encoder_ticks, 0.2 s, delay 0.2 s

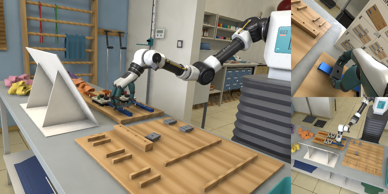R joints 42 19 68 20 -71 -7, 637 -389 62, 1 0 -100, 100 -2 1, 45, tips 15 16 125, 24 76 126, 6 76 125, -10 43 56, -22 42 51. Torso joints 332. Base. Camera 1134 333 315, -63 -74 -24, -77 64 7
2522,2268,2821,2270,1244,1972,45,15,16,125,24,76,126,6,76,125,-10,43,56,-22,42,51,332,0,0,2048

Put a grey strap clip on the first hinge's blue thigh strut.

2527,2263,2804,2266,1247,1969,30,16,31,122,23,68,124,6,69,123,-10,43,56,-21,42,51,332,0,0,2048
